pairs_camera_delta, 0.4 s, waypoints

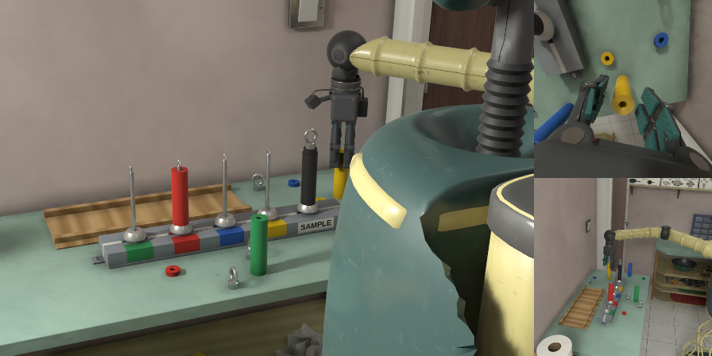R 164 -50 1732, -1 92 38, 12 -38 92, 56. Base. Camera 709, 2 -92 -38

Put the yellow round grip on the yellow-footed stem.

position x=+1 y=+9 z=+3 rotation rx=+0.1 ry=+0.0 rz=+0.1 | base forward=+0 left=+0 turn_left=+0.0
